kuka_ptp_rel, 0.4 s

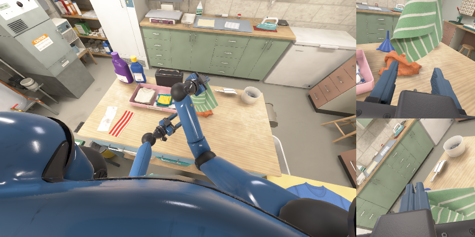R joints -40 29 106 -62 -89 70, 615 -23 433, 83 -46 -32, -56 -69 -46, 4. L joints 0 -22 120 69 -38 -69, 478 90 230, 81 -57 -12, -57 -82 0, 56. Torso joints 840. Base. Camera 98 15 851, 52 11 -85, 21 -98 0

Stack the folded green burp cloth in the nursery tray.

R: PTP_REL {A1 -0.82, A2 1.41, A3 -2.76, A4 -2.07, A5 -1.30, A6 2.14}
R: GRIP(6.3)
L: PTP_REL {A1 -3.11, A2 -0.08, A3 1.47, A4 -11.52, A5 3.20, A6 11.54}
L: GRIP(52.9)
